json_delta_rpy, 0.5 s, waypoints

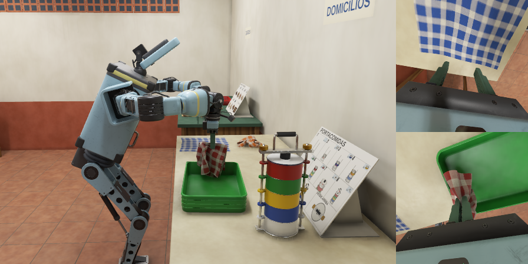R 455 -389 163, 0 0 -100, -18 -98 0, 3. L 488 295 114, 1 0 -100, -100 7 -1, 60. Base. Camera 264 -1730 580, 9 96 -25, 100 -9 0

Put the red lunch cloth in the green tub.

{"right": {"position": {"x": -6.5, "y": -64.6, "z": -91.7}, "rotation": {"roll": 16.5, "pitch": -2.4, "yaw": 1.5}}, "left": {"position": {"x": 0.2, "y": 0.1, "z": -0.1}}, "base": {"forward": 0.0, "left": 0.1, "turn_left": 0.0}}
